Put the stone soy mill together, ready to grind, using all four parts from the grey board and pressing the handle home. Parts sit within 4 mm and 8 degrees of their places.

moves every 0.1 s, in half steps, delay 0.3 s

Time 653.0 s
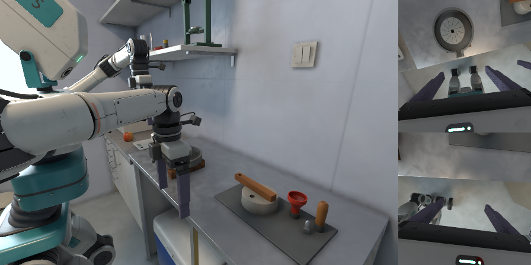C517 R482579358500600500551500414128e446513292 L446544437500600500551500414128e396490491

hold
B503500506
B511500520
B520501537
R503502506 L503502506 B528501551
B532501558
B531502557
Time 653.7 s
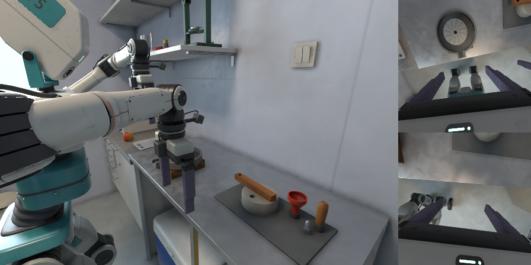C517 R486579364500600500555500416128e450513295 L447544441500600500555500416128e395490493

B527502549
B519501536
B509500518
R499498496
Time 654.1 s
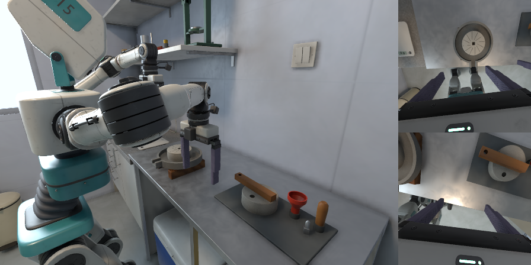C517 R501580395500600500568500427128e477512319 L450544464500600500568500427128e390490505

R499498494 L499498494
R500500498
hold
hold
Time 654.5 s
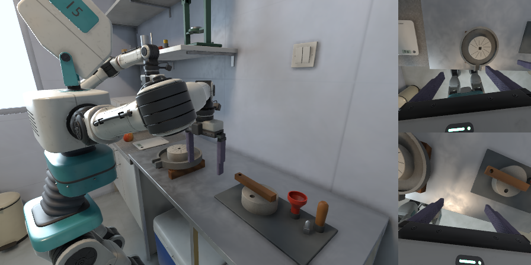C517 R504579403500600500572500430128e487512331 L449544470500600500572500430128e387490510

hold
R515492491500504500460 L484500503
R533484480502510498460 L465500508
R558484463503516495460 L442500516
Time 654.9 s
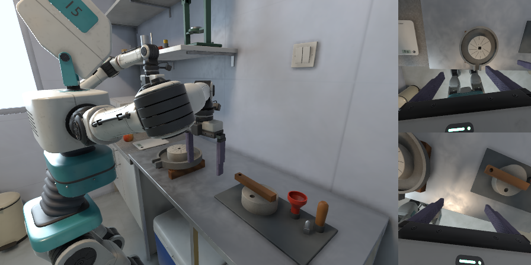C517 R504579403500600500572500430128e486513330 L449544470500600500572500430128e387490510

R578490450503520493460e488528480 L420500520
R590496444501522494460e478482481 L408500522
R593496439501522492460e479476485 L405498525
R595500439503522491460 L413500524
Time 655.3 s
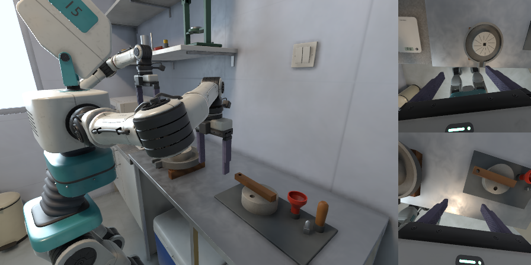C517 R514577397502600502565500424092e486520327 L440544473501600500572500430128e381490514

R597500438503524491460 L422500520
R597502438501524492476 L444500514
R595504441501524492500 L465500508e469498508
R588506446501522492500 L484500503
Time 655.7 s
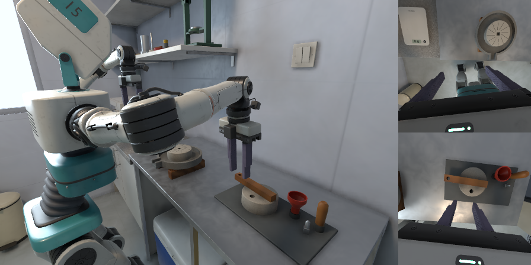C517 R534576384507600504551499414048e482517324 L420544478501600500572499430128e364491524

R579508452501518492500
R575514452503518493500
R577524452503520493500
R575534454501520492500 L500500500
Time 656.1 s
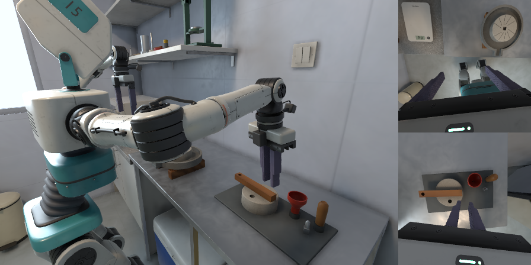C517 R554577372512599504536499407025e485521326 L413544479501600500572500430128e356491526

R566548462501520492500
R552562471501520492500
R531556482501514494500
R513538496501508496500
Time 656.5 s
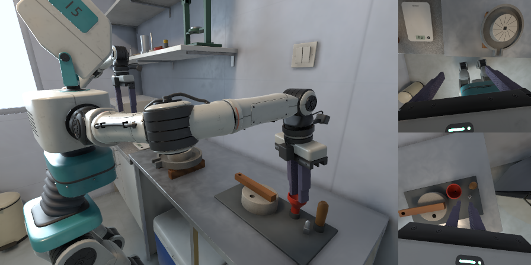C517 R570584361517599503521500402025e489520330 L413544479500600500572500430128e356491526

R504518501
hold
hold
R500502500
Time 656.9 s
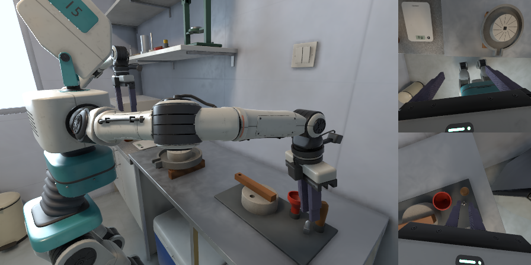C517 R575594358520598502512500401025e491520333 L413544479500600500572500430128e356491526

R500510500
R500520498
R502530498
R502536500
R500528500
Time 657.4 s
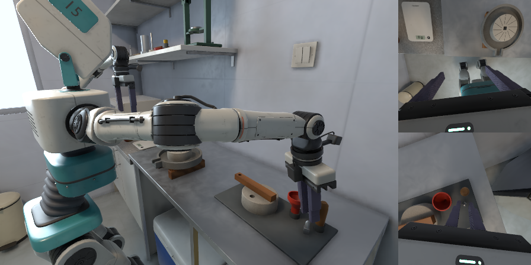C517 R576596358521598502512500401025e491521333 L413544479500600500572500430128e356491526

R500518500502500500500
hold
hold
hold
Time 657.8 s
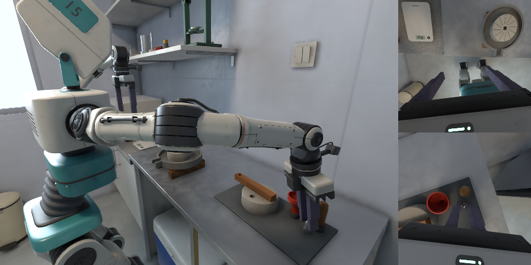C517 R576602358520598502512500401025e492522333 L413544479500600500572500430128e356491526

R500500500500500500476
hold
hold
hold
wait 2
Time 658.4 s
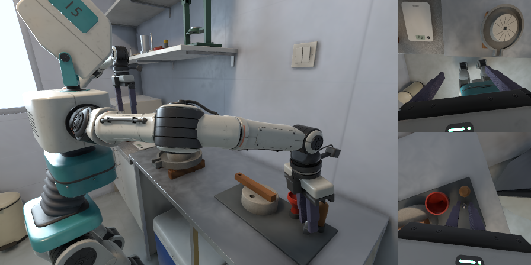C517 R576603358521598503512501401024e492522333 L413544479500600500572500430128e356491526

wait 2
R500482500
R498460502500498500500
R493432507500492500500
R488412512500484500500
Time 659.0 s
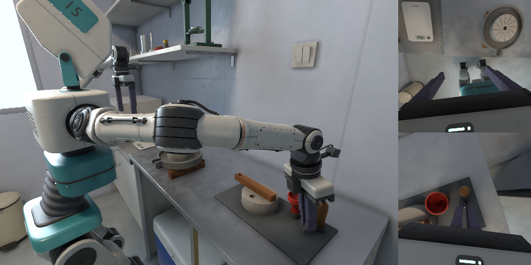C517 R576603358521598503512501401011e491522333 L413544479500600500572500430128e356491526

R476408527500480500500
R464418539498480500500
R451432553498480500500e489504486
R440448563500480502500e489512486
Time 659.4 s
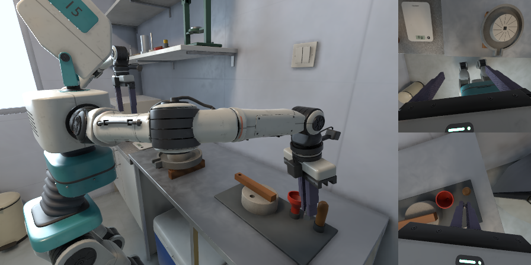C517 R575589360521598505519501402011e490521331 L413544479500600500572500430128e356491526

R435468570500480502500e494516491
R430484573500480502500e499520494
R428492576500480502500e499514496
R428498578502480502500e500498500
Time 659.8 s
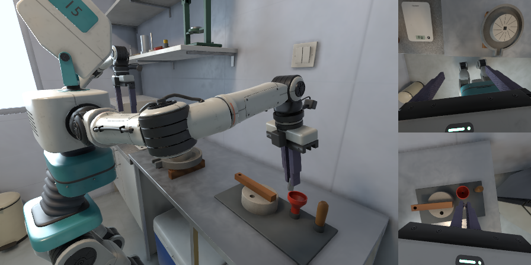C517 R564573371520598507534500406011e487521328 L413544479500600500572500430128e356491526

R428502578502480502500
R428502578502480502500
R429502580502480502500
R429502580502480502500
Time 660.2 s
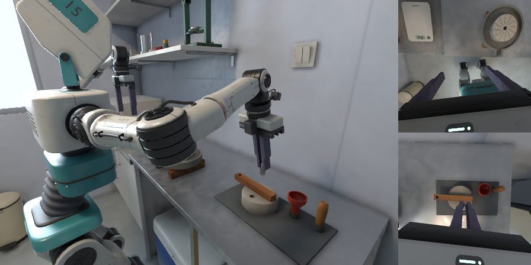C517 R549571387519598509548499412011e487523327 L413544479500600500572500430128e356491526

R429502580500480502500
R429500580502480502500
R427500580502480502500
R429502580502478502500
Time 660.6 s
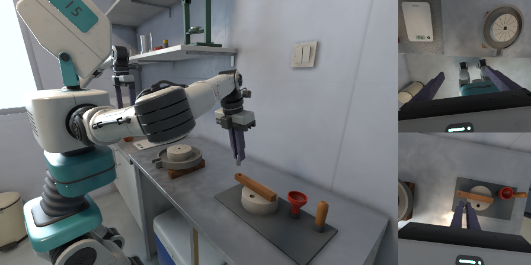C517 R533571404518598512560499420011e487513330 L413544479500600500572500430128e356491526

R429502580502478502500
R429502580503480504500
R427502582503480504500
R427502582502480502500
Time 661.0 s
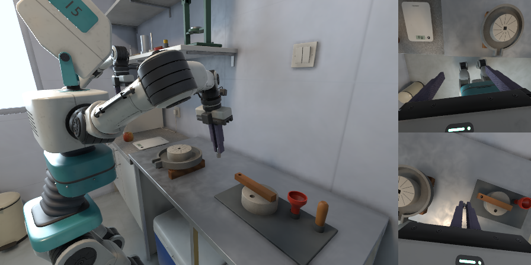C517 R515571423515598514574498432011e488497342 L413544479500600500572500430128e356491526

R427502580502480502500
R427502580502480502500e503472577
R427506580502480502500e514494579
R429510580502480502500e526516579
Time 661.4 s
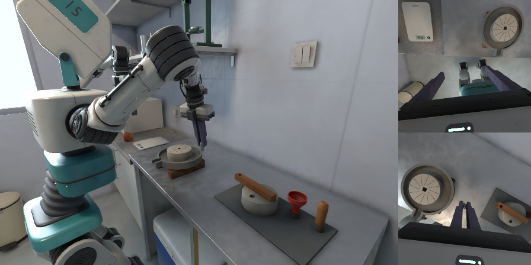C517 R501571438513598516582499443011e488488354 L413544479500600500572500430128e356491526

R434514575503480504500e532532576
R441520567503482504500e529536570
R457524546502488502500e518526554
R476524527502494502500
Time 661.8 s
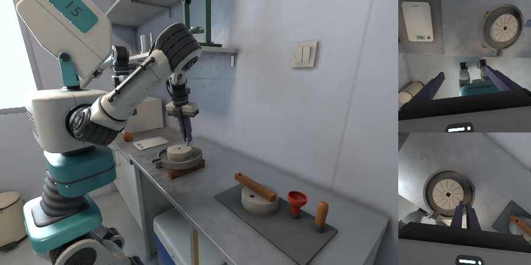C517 R485572455511598518590498456011e490486372 L413544479500600500572500430128e356491526

R490514510
R498506502
hold
hold
